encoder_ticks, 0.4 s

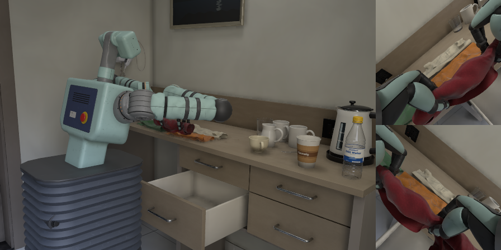R joints 85 54 -59 134 90 -114 134, 461 -68 907, -1 16 -99, 100 -1 -1, 2, tips 11 27 105, 14 41 105, 2 42 106. L joints 97 58 -72 134 87 -101 134, 461 66 907, -1 -16 -99, -100 0 1, 3, tips 13 -26 105, 17 -41 105, 3 -41 106. Torso joints 152. Base. Camera -674 -1306 1259, 67 71 -20, 73 -69 2
3015,2668,1377,3567,3076,756,3570,2,11,27,105,14,41,105,2,42,106,3147,2713,1227,3570,3036,899,3569,3,13,-26,105,17,-41,105,3,-41,106,152,0,0,2048

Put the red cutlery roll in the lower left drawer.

2993,2663,1337,3621,3059,741,3634,0,14,47,99,17,30,100,4,35,102,3127,2697,1194,3619,3019,878,3639,0,15,-46,98,16,-29,100,4,-36,103,152,0,0,2048
